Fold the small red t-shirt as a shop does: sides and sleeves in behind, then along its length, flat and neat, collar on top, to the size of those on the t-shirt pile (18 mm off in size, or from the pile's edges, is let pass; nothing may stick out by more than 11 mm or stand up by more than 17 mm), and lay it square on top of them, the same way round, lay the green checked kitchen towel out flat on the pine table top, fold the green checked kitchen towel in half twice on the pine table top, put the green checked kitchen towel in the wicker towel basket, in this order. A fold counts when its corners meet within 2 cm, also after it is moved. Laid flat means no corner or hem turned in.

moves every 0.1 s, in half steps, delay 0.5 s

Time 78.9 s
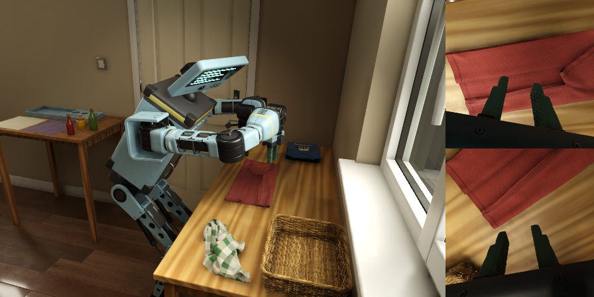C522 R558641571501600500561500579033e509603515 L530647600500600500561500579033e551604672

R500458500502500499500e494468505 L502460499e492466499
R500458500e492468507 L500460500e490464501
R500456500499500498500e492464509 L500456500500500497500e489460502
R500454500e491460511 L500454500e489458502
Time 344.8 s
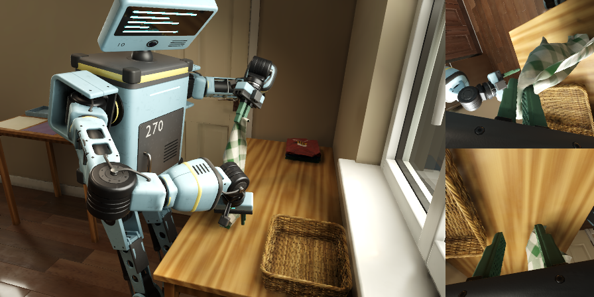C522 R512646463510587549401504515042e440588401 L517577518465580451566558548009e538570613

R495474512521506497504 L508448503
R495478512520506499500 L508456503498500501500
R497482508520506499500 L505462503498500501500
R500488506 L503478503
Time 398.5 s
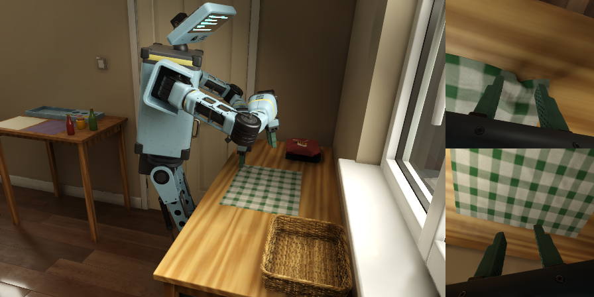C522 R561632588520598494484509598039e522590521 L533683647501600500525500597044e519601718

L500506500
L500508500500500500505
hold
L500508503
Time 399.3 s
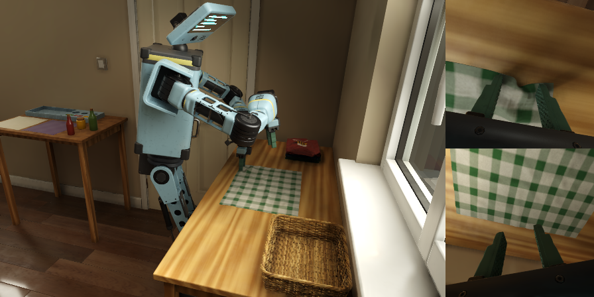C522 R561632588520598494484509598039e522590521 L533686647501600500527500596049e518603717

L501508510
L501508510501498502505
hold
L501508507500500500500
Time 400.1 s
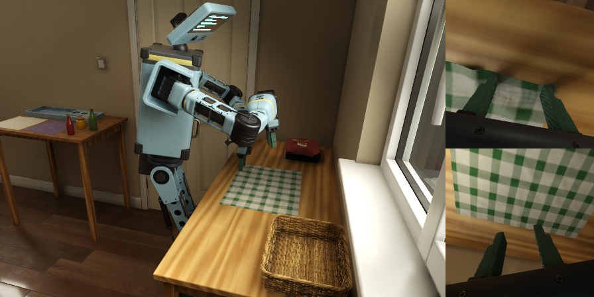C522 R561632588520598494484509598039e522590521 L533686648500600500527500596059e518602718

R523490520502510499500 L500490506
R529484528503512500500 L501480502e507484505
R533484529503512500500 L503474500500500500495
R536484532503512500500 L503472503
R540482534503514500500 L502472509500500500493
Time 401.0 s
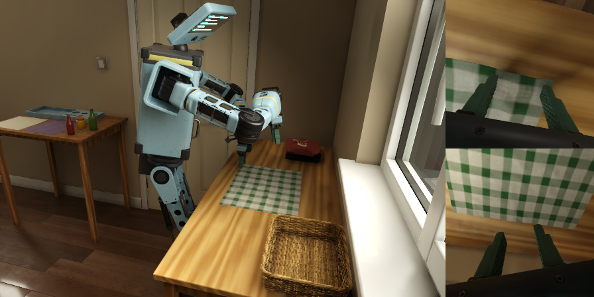C522 R569628595519598494495507600039e528589530 L533681649501600500527500596055e519599720

R537482534503512500500 L509474526
R535484531503512500500 L508476525500500500496
R531488526503512500500 L507482523
R524488522503510500500 L506484519
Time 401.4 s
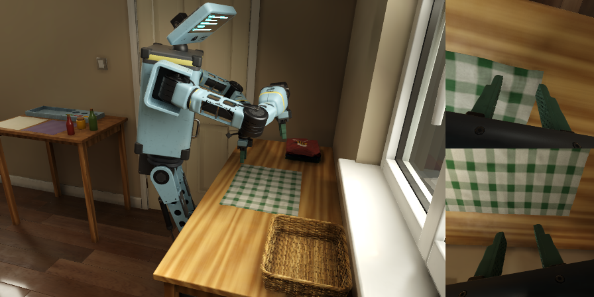C522 R577624602518598494505505600039e532586541 L534675653501600500527500596047e518595724

R513494512502506499500
L501498502
hold
hold
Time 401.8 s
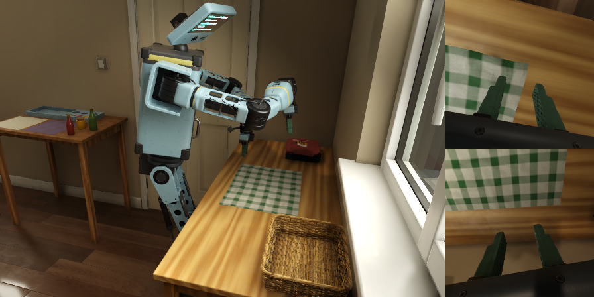C522 R586620610516599495516503599039e535582552 L536669659500600500527500596038e517591730

L500498500
R500506500
R500516500501500502500e504522499 L502498499e508502503
R500524500500500503500e508540501 Le514508507
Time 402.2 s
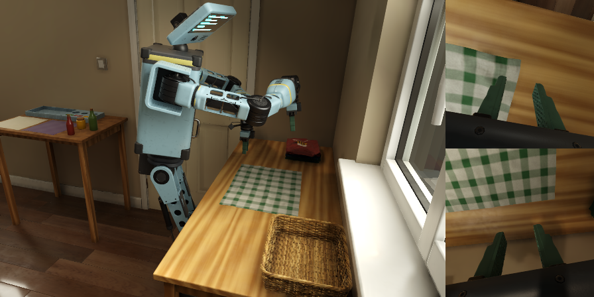C522 R588620612517598495518502598039e535582554 L537668660500600500527500596038e517590731

R499530498e514552501 L500500500e516518510
R502522499500500500500e514552498 Le516520513
R500528500e516558500 L501496502e518524511
R500532500e517564501 Le519528513
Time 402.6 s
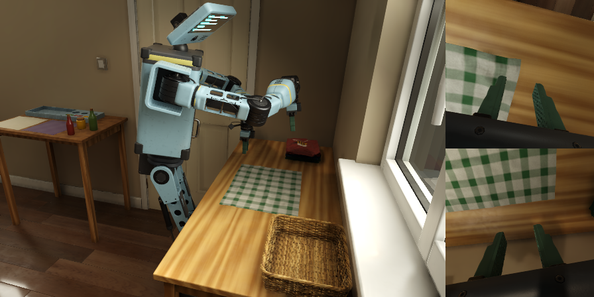C522 R588621611517599495518502598039e536583554 L537667660501600500527500596038e517590731

R500534500e517566501 Le520532511
R502534499e515568503 Le519534510
R502534499e512566505 Le518534508
R500536500e511562504 Le518532506
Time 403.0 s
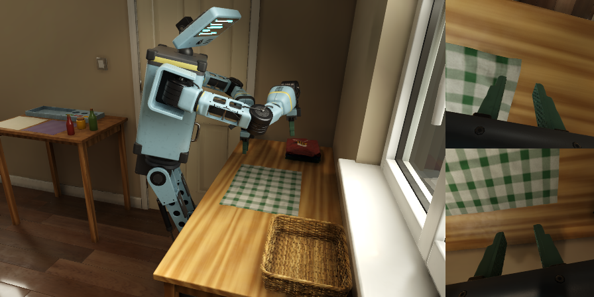C522 R588628611515599495518502598039e538596554 L537668660500600500527500596038e521595733

R498538501e511554501 Le518532506
R500536500e515544495 L500500500e517532504
R502534499e515538493 Le515532503
R502532499500500497500e515534493 Le515530503
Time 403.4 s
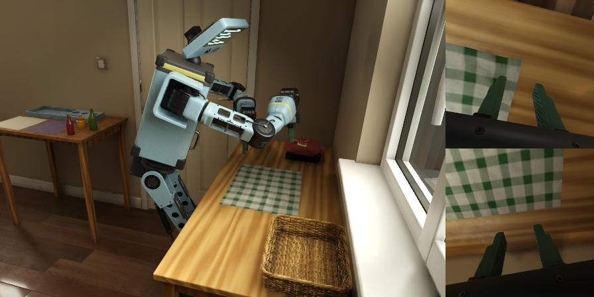C522 R588636611515599495518502598039e542611554 L537668660500600500527500596038e525603735

R500528500e512532492 L498502501e514526501
R500524500e510526497 Le511522501
R501520502e507520496 Le507516499
R500516500e504516499 L500502500e507512499
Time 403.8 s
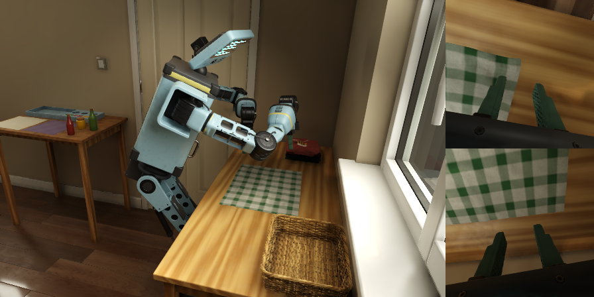C522 R588644611515599495518502598039e545622554 L537668660501600500527500596038e529610736

R500512500e503512497 Le504510499
R500508500
hold
hold
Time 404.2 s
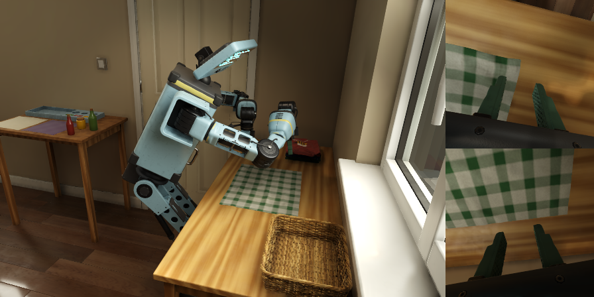C522 R588651611516599495518502598039e547628553 L537668660501600500527500596038e531615737

R500502500
hold
hold
R505510509e504490502 L500506500
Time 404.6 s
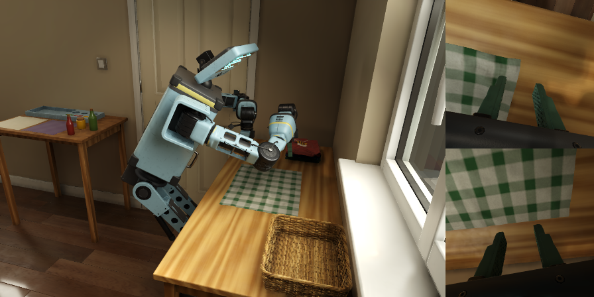C522 R588652611516599495518502598039e547629552 L537668660501600500527500596038e532616737

R513518518500502503500e508482506 L500510497
R518524524500504503500e509478513 L500512497498498501500
R519526528501504504500e508478519 L499514498
R522528531501504504500e508476522 L499514498
R526532533501504504500e508480530 L500516497498500501500
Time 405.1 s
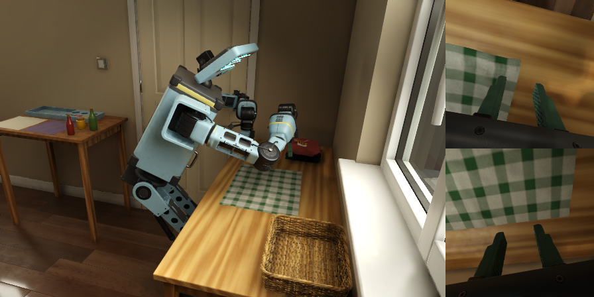C522 R589653613516599495518502598039e548628552 L537668660501600500527500596038e531616737

R527534535501504504500e506490540 L500518497
R526534536500504503500 L499518498
R524534537500504503500 L497518497497500500500
R526534536501502504500 L499518496
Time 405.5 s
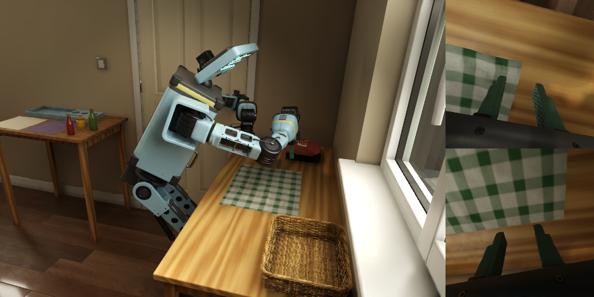C522 R594659619513599495522502598039e550623557 L537671660500600499526501596038e531618737

R526536533501502504500 L499518498
R525536532501504502500 L500518497
R522534529501502502500 L500518497498500501500
R518534524501502502500 L497518497
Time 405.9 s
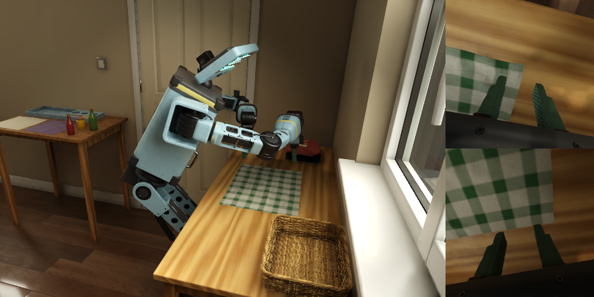C522 R600667627509599494524503597039e550622567 L537675659499600498526502596038e531620737

R513530518500502500500 L499516498
R510528512 L500516500
R508528506500500500500 L500516500
R504528505 L500516500
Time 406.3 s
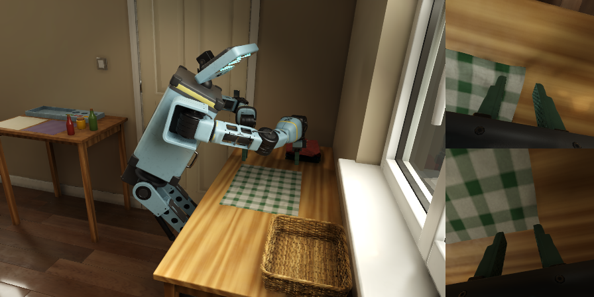C522 R605674633507600495526503597039e549621579 L537679658499600497526503596038e530623736

R504526505 L500516500
R503524503 L500516500
R503522503 L500514500
R501518502 L500512500
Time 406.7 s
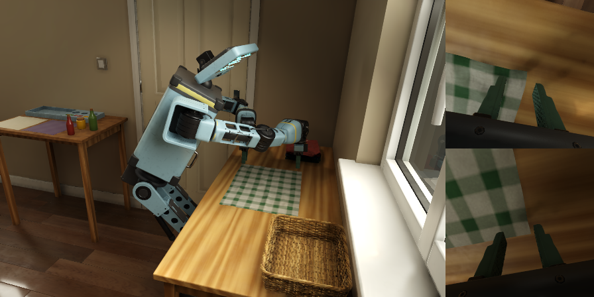C522 R607680635506600495527504596039e547621587 L536682658499600497526503596038e529625736

hold
hold
R501500502
hold
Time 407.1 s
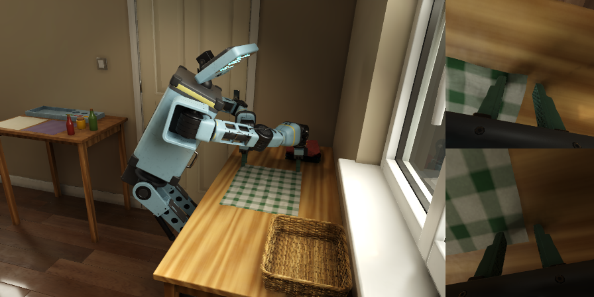C522 R608686636506600495527503596039e545622591 L536686658499600497526503596038e529627736

hold
R500502500 L500506500
R500506500
hold
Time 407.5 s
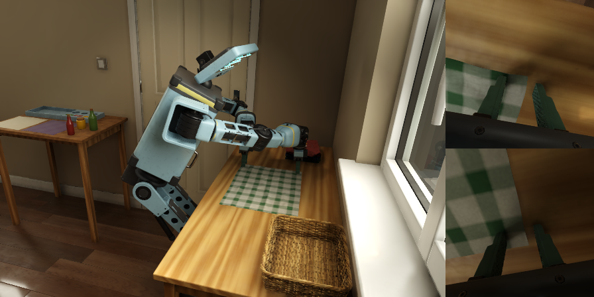C522 R608687636506600495527503596039e545622592 L536686658499600497526503596038e529627736

hold
hold
R500506500
hold
hold
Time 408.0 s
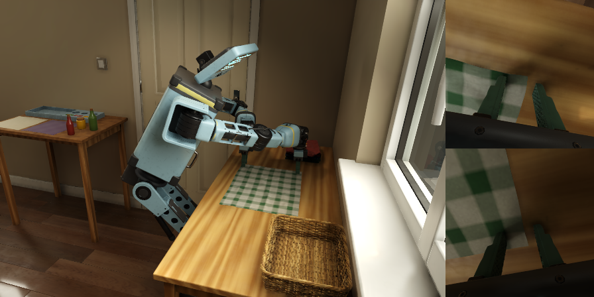C522 R608687636506600495527503596039e544623592 L536686658499600497526503596038e529627736

R500506497498500501493 L499506496498500501493
R500506494498500501486 L498506494498500501487
R499504490 L496506493
R498504489497500500490 L496506493498500501490
R498504491496500501500 L498506491496500501490
R499504493496500501496 L498506494496500501496
R499504493496500501500 L496506493496500501500
R498504491496502501496 L496506493497500503495
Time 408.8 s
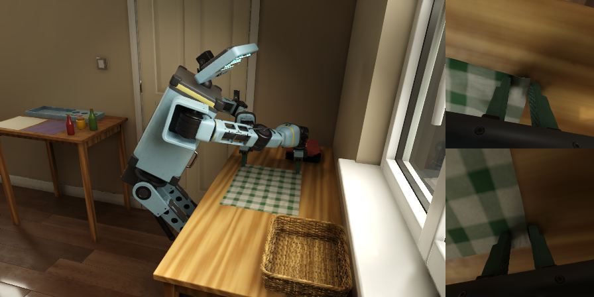C522 R608687636506600495527503596025e545623591 L536686658499600497526503596025e529627735

R498504489494502502500 L497506490494500502500
R499506490493500504495 L496506493493500504495
R499506493491500502500 L498506494491500502500
R498506494491500502500 L499506496491500502500
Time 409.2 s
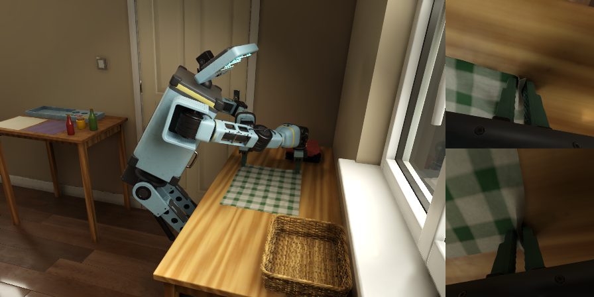C522 R607687634506600492526506596011e545623591 L536686656499600494526506596012e529628736

hold
hold
hold
R498498494 L499500496
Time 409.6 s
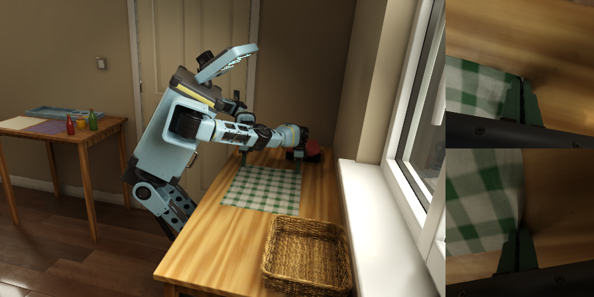C522 R607687633504599488527511596002e544621594 L535686655497599490526511596002e527628737

R499490493500500500500 L499492493500500500500
R500482494e513494473 L499482493e512486492
R498476494503500500500 L499476493503500500500
R497470490504500499500 L497472487504500499500
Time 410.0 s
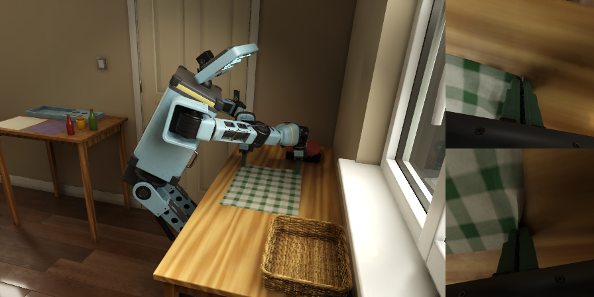C522 R607687633504599486526513596002e543620596 L535686655497599487526513596002e527628737

R494466481507500499500 L495468478507500499500
R492462470509500498500 L492462470509500498500
R490460461510500497500 L491458465510500497500
R489458459509500498500 L489456462509500498500
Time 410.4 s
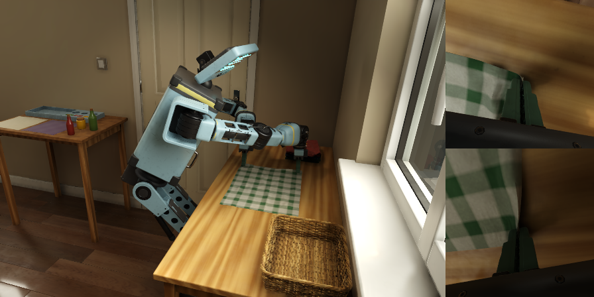C522 R607684632504599486527513596002e546620590 L535683653497599488526513596002e529626736

R489456459508500501500 L490458461507500499500
R490458461507500499500 L490458461507500499500
R490462461506500498500 L489460459507500499500
R489466459506500500500 L489466459506500498500
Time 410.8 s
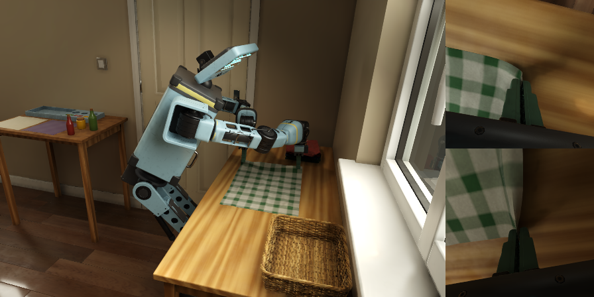C522 R605675626506599492527506596002e550622573 L534674647499600494526506596002e536623727

R489470459506500500500 L489470459506500498500e523474444
R490474461504500499500 L489474462e520462446
R489478462504500499500 L490478464504500499500e518454450
R491482468 L491482468504500499500e513464457
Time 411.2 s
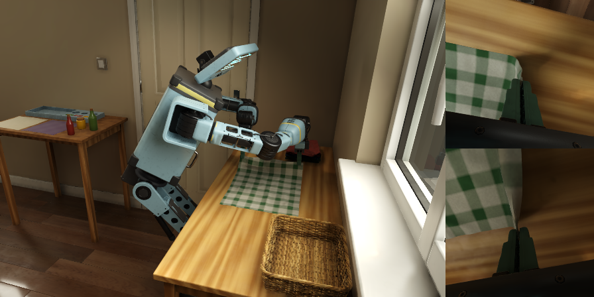C522 R602666617508600498527500596002e550621559 L531665638499600500526500597002e543619714

R493486474503500500500 L493484474
R497492484 L495490485
L499498496502500499500
hold
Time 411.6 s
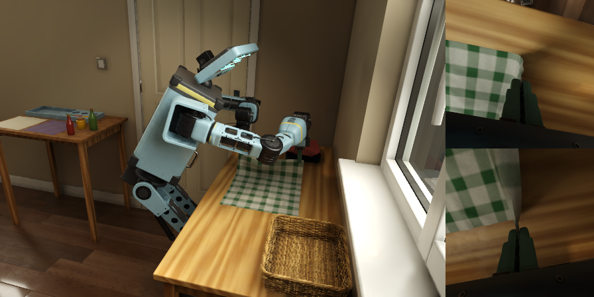C522 R600660608508600502527496596002e549621548 L529659630501600503526496596002e547611702

hold
hold
hold
hold
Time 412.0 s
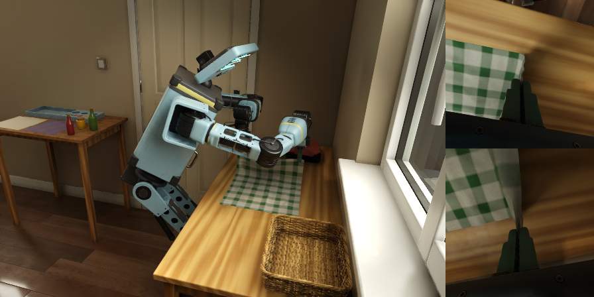C522 R599657604508600503527495596002e549621545 L528657626501600505526495596002e548609696

hold
hold
hold
B499498500
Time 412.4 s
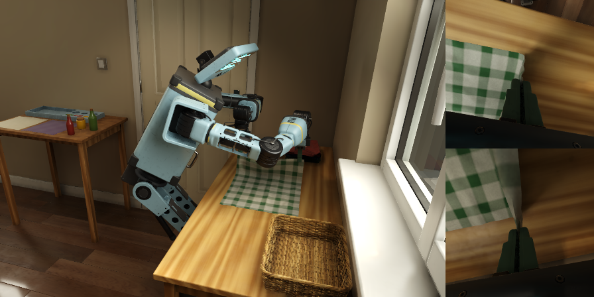C522 R599657604508600503527495596002e549621545 L528657626502600505526495596002e548609696

B498493500
B496487500
B494482500
B493477500
B492473500
B490470500
B489467500
B489465501
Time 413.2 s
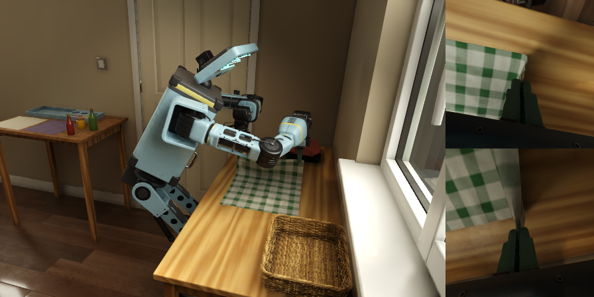C522 R598658601508600503527495596002e547621540 L527657622502600505526495596002e547609691

B489465501
B489465500
B490467500
B490469500
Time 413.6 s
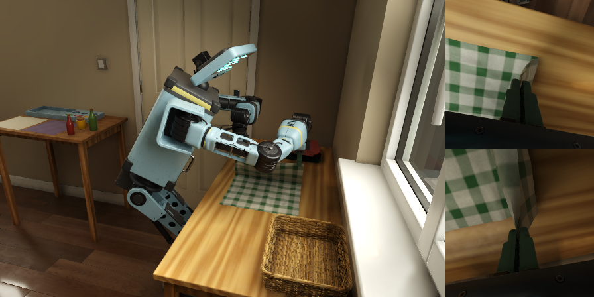C522 R594658588508600503527495596002e543621526 L523657610502600505526495596002e543609678

B491472500
B492475500
B494479500
L501500502 B495485500
